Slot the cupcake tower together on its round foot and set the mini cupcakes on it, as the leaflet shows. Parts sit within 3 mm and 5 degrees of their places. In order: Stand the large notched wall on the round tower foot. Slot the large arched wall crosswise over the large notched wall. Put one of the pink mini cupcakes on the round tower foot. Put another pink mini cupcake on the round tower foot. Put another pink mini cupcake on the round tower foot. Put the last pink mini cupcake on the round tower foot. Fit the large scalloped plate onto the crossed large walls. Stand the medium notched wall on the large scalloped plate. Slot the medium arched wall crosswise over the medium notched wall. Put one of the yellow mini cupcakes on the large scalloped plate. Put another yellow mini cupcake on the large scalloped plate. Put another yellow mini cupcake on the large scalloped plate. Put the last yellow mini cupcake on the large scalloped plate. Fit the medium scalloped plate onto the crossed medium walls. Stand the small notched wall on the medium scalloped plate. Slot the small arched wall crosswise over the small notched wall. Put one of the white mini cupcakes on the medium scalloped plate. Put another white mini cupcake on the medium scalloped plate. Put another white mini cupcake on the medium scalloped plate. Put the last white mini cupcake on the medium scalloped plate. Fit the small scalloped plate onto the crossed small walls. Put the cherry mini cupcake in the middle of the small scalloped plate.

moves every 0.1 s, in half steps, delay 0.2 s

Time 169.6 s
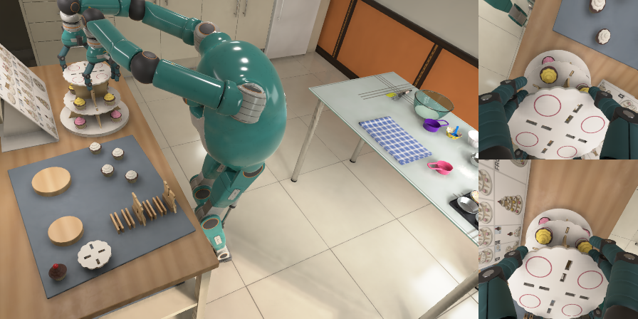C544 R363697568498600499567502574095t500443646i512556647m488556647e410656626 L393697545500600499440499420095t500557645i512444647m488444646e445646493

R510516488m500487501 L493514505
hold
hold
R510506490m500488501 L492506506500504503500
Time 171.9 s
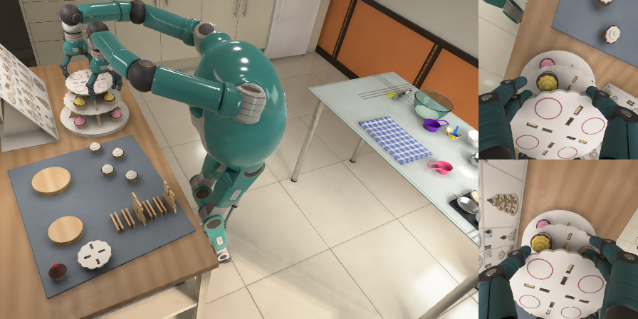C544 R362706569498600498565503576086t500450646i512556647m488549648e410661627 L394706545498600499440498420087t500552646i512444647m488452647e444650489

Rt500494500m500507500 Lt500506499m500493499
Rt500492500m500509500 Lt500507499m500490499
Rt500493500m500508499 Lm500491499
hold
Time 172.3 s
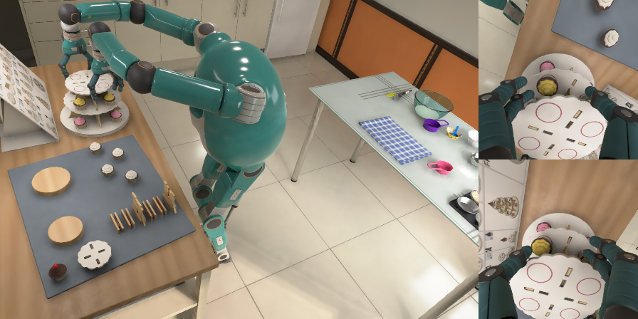C544 R361706570498600499565503576087t500449646i512556647m488549648e410661627 L396706543498600499440498420087t500553646i512444647m488452647e444650486

Lm500497500
L501494498
R500496500 L501470498m500499500
R500492500 L508452491t500492500i500506500m500506500
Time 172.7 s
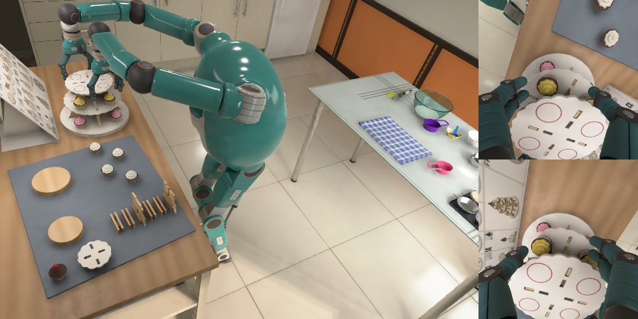C544 R361706570498600499565503576094t500444646i512556647m488555647e410661627 L396706543498600499440498420094t500556645i512444647m488445647e444650486

R500490500 L528452460500506500500t500487500i500512500m500511500
R500492500 L549462431500510500500i500512500m500512500
R500490497 L559474414500512500500i500512500m500512500
R498486499 L563482412500514500500t500497500i500505500m500505500
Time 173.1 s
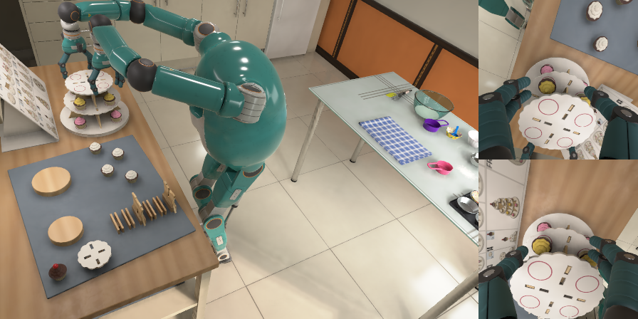C544 R361705570498600499565503576095t500444646i512556647m488555647e410660627 L398698540498600499438498422083t500550645i512450647m488449647e445645481

R500484500 L566484411500514497500t500497500i500505500m500505500
R502484501 L566484411500514497500t500505500i500501500m500501500
R502484501 L564484410500514497500t500495500i500509499m500509499
R500482500 L564486410500514497500t500496500i500502500m500502500
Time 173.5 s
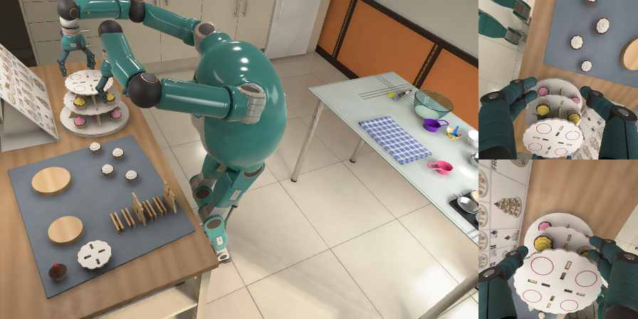C544 R361702570498600499565503576095t500444646i512556647m488555647e410659627 L413693519498600499430498429066t500543645i512460647m488460647e451642458

R498482499 L564484410500512497500t500490499i500505499m500505499
R500480500t500508500i500495500m500494500 L566484411500512497500t500498500i500498500m500498500
R500480500t500514500i500489500m500488500 L566484411500514497500
R500478500i500489500m500488500 L564486410500514497500i500497501
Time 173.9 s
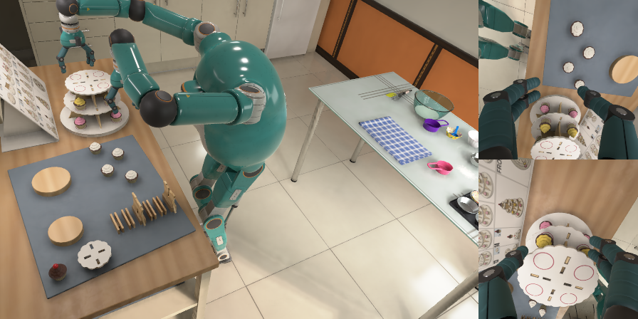C544 R361698570498600499565503576094t500444646i512556647m488555647e410658626 L427690500498600500423498436056t500538645i512465646m488464646e463641438

R501482498t500506500i500489500m500488500 L564484410498514499500
R500482500t500502500i500489500m500488500 L566484411498514499500
R500482500t500502500i500488500m500488500 L564484413500512497500
R500484500t500505500i500488500m500488500e503482500 L566484411500512497500
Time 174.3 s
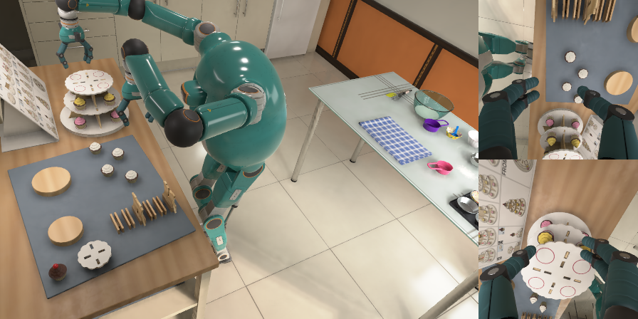C544 R361694570498600499565503576069t500456646i512543647m488541647e410656625 L441686481498600500417498444059t500539645i512462647m488462646e481641422

R500486500t500510500i500488500m500488500e503480500 L566484411500514497500
R500486500t500512500i500487500m500488500e503484500 L566484411498514499500
R500490500t500512500i500487500m500488500e503490500 L564484410498514499500
R499490502t500513500i500488500m500493500 L566486411500512497500
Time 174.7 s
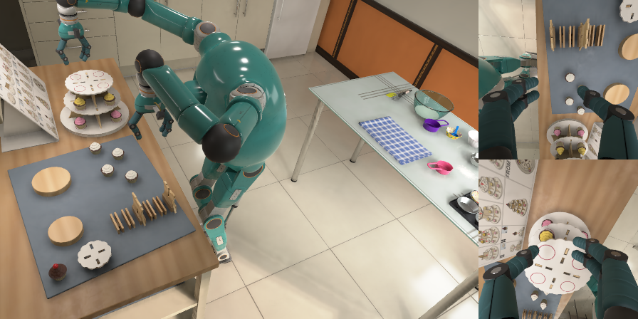C544 R361690570498600499565503576047t500463646i512529647m488527647e410652625 L455683462499600500412499453059t500539645i512462647m488462646e504641411

R499490502t500513500i500494500m500495500 L566484411500512497500
R502494501t500502499i500498499 L563484415500514497500
R501494498t500503499i500496499m500495499 L555486424498512499500
R500496500t500505500i500498500m500498500 L544490440498510499500
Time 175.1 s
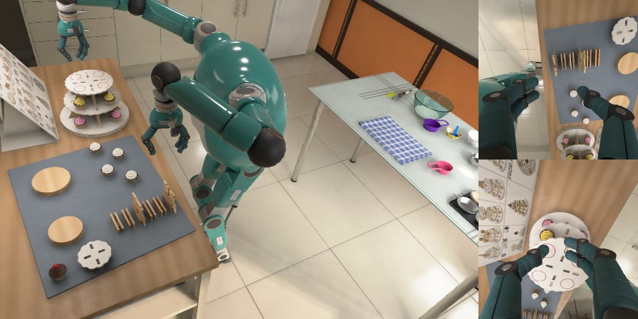C544 R360689570498600499565503576023t500477646i512517647m488518647e410651625 L467680445499600501408500460059t500539645i512462647m488462646e531640410

Rt500505499i500498499m500499499 L524494468
Rm500500499 L508498491
Rt500500501i500501500m500501500
Rt500502500i500499500m500499500
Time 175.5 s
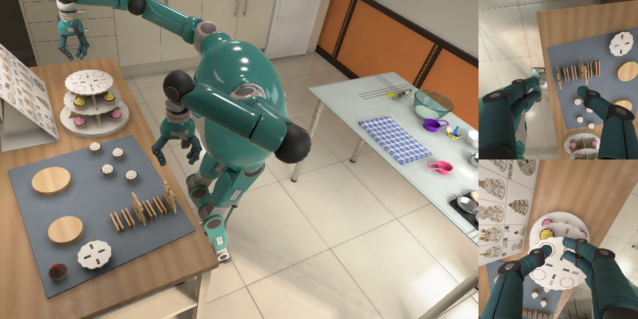C544 R361688570498600499565502576016t500482645i512515646m488515646e410650624 L476678432499600500406500467059t500539645i512462647m488462646e546638413

R500498500 B500501501
B498504505
Rt500500501i500501501m500501501 B496510511
Rt500501500i500500501m500500501 B493517519
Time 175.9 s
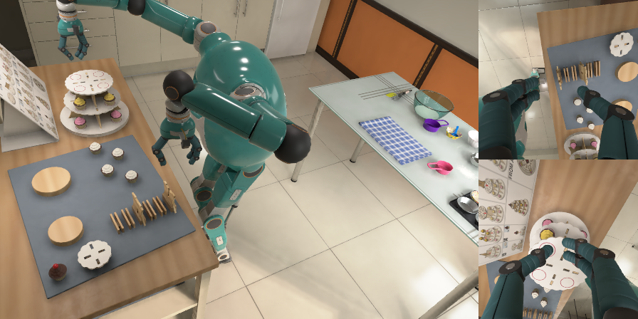C544 R361688570498600499565502576013t500484645i512514646m488514646e410650624 L476678432500600500406500467059t500539645i512462647m488462646e546638413

Rt500500501i500501501m500500501 B491523526
B489528531
Ri500501500 B488532535
B487534538
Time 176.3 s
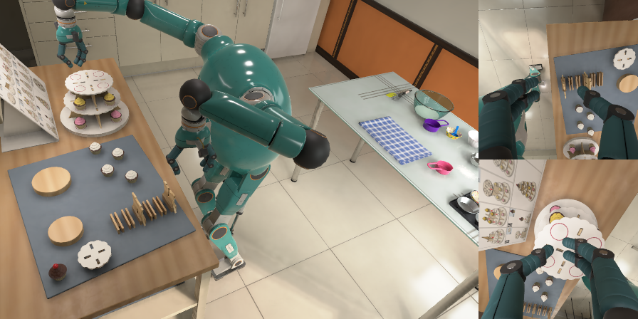C544 R365688554498600498560502580013t500484646i512514647m488515647e411650614 L489678424500600500408500461059t500539645i512462647m488462646e557638410

B486534539
B486534538
B487532536
B488529533
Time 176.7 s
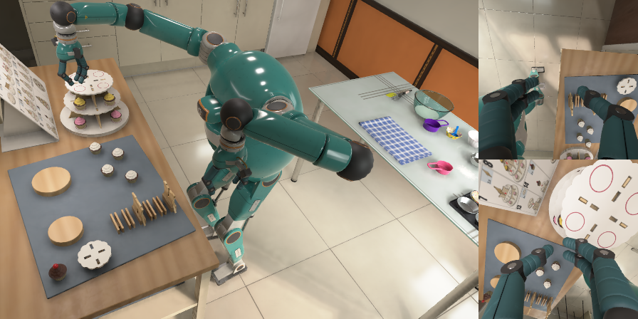C544 R376688525498600498550502586014t500484646i512515647m488515647e414650590 L513678410500600500413500451059t500539645i512462647m488462646e582638404

B490525529
B492520523
B494514516
B497507508
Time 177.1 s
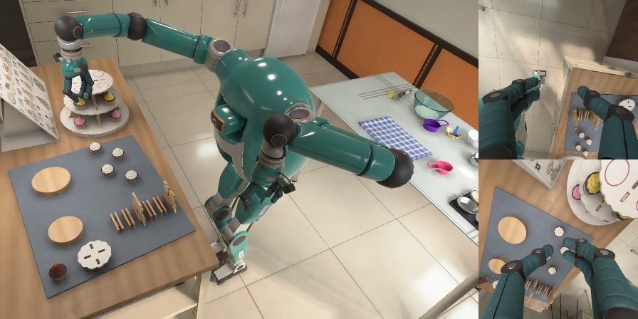C544 R387687502498600498542502591014t500484646i512515647m488515647e419650570 L535678401500600500418500443059t500539645i512462647m488462646e605638401

hold
hold
hold
hold
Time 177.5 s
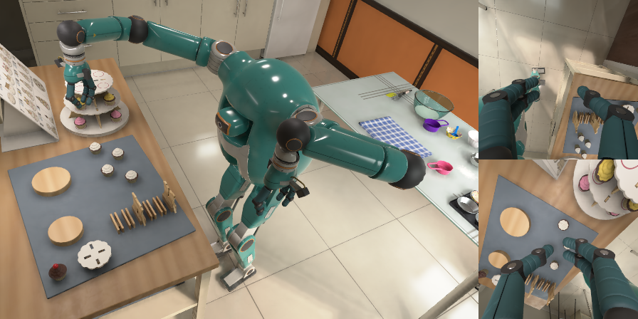C544 R390688497498600498540502592014t500484646i512515647m488515647e421650564 L540678399500600500419500441059t500539645i512462647m488462646e612638401

hold
hold
hold
R526510485500506500500
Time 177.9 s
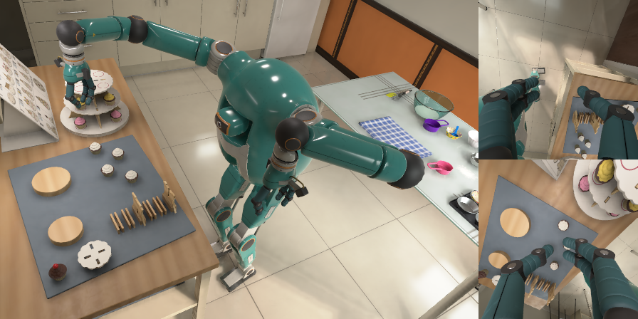C544 R390687497498600498540502592014t500484646i512515647m488515647e421650564 L540678399500600500419500441059t500539645i512462647m488462646e612638401

R554520467501512498500
R575528453501516498500
R586532446501518498500
R588532443503518497500
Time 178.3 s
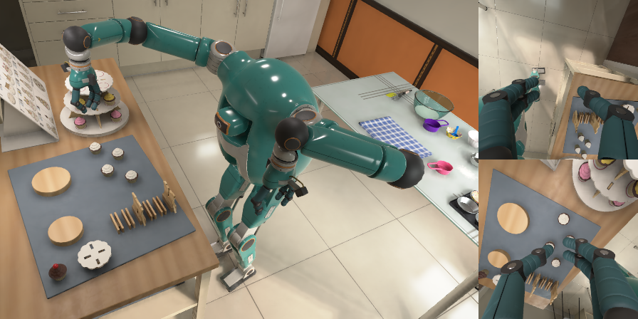C544 R397690493498600499545502589014t500484646i512515647m488515647e421651563 L540678399500600500419500441059t500539645i512462647m488462646e612638401

R588532443503518497500
R590532445503520497500
R590534445500520497500
R590534445500520497500
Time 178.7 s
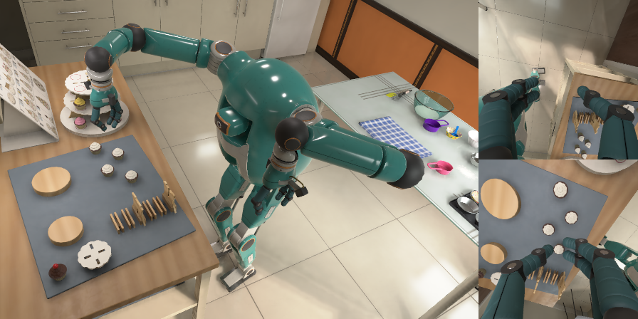C544 R416697481499600501557500582014t500484646i512515647m488515647e421654555 L540678399500600500419500441059t500539645i512462647m488462646e612638401

R589532446501520496500
R588532443503518497500
R588534443501518498500
R588532443501520498500
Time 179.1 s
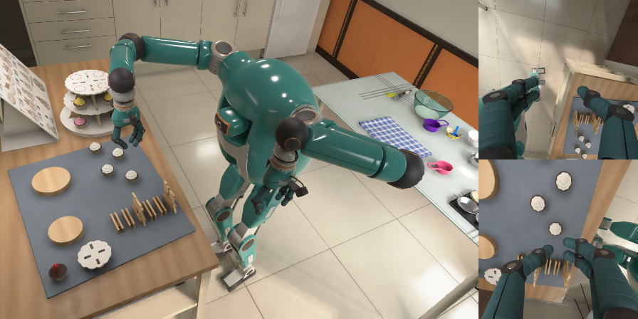C544 R435704469502600501569498573014t500484646i512515647m488515647e422657543 L540678399500600500419500441059t500539645i512462647m488462646e612638401

R589532446500520497500
R589532446501520496500
R581532450503518497500
R556536463501512498500
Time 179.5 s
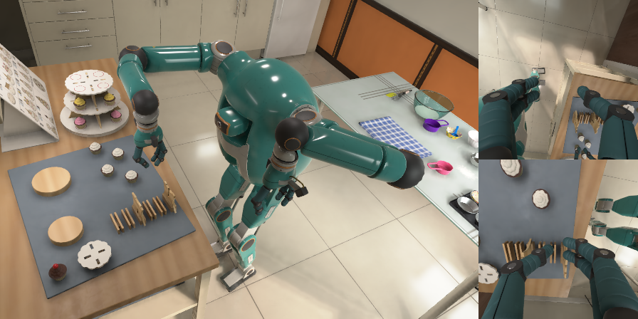C544 R455711457503600502578496562014t500484646i512515647m488515647e426661528 L540678399500600500419500441059t500539645i512462647m488462646e612638401

R528536482
R509524495498502499500
hold
R500500500
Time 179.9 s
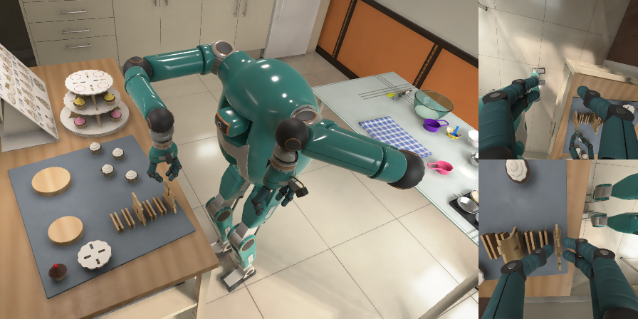C544 R465719451504600503582495556014t500484646i512515647m488515647e432664517 L540678399500600500419500441059t500539645i512462647m488462646e612638401

hold
R500502500
R500514500
R503526500
R503530500
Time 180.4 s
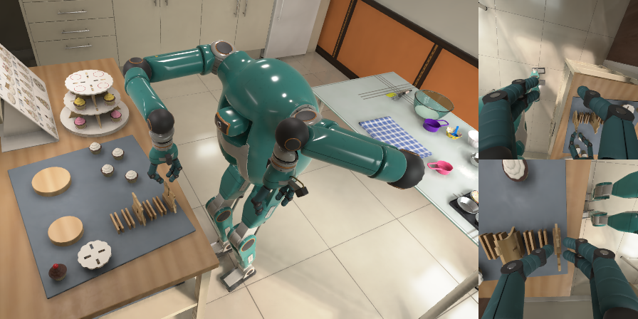C544 R465719451505600503583495556014t500484646i512515647m488515647e432665517 L540678399500600500419500441059t500539645i512462647m488462646e612638401

R503526500499500502500
R500516500
hold
R500500500
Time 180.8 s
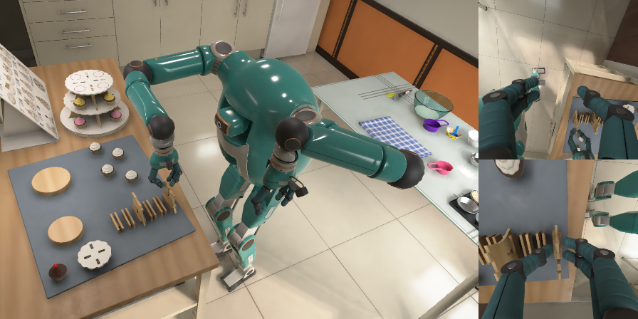C544 R466724451504600503583495556014t500484646i512515647m488515647e432668517 L540678399500600500419500441059t500539645i512462647m488462646e612638401

Rt500506500i500495500m500495500
Ri500494500m500494500
Rt500506500m500494500
Rt500506499i500494499m500494499
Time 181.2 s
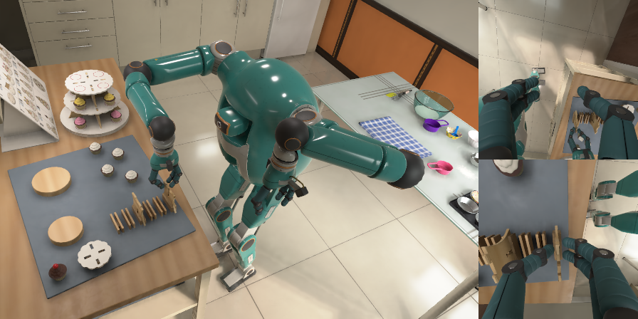C544 R466725451504600502583496556012t500485646i512514647m488514647e432669517 L540678399500600500419500441059t500539645i512462647m488462646e612638401

Rt500501499i500494499m500499499
Rt500505497i500496498m500496498
Rt500512494i500493496m500491496
Rt500518492i500490495m500487495
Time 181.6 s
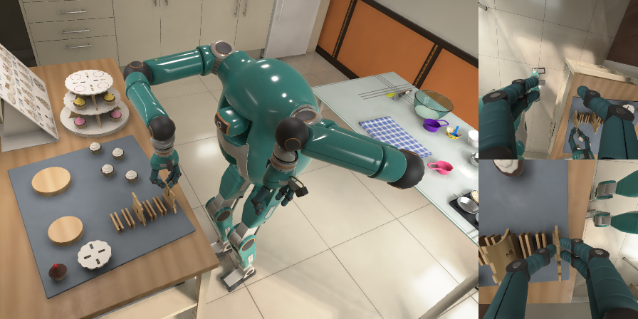C544 R466725451504600502583496556003t500489646i512509647m488510647e432669517 L540678399500600500419500441059t500539645i512462647m488462646e612638401

Rt500517492i500489495m500487494
Ri500488495
hold
Rm500487494
hold
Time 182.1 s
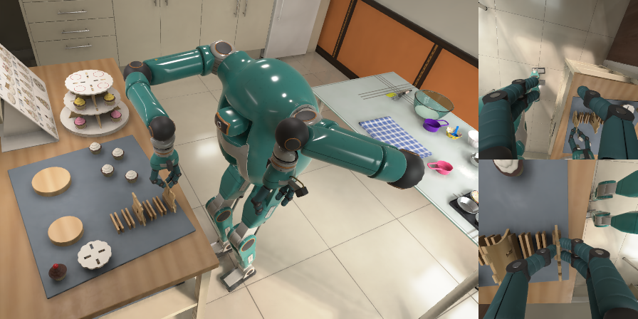C544 R466725451504600502583496556001t500491645i512509646m488509647e432669517 L540678399500600500419500441059t500539645i512462647m488462646e612638401

R500496500
R500474500
R497450503
R481436523
R462438546
R444448565501502498500
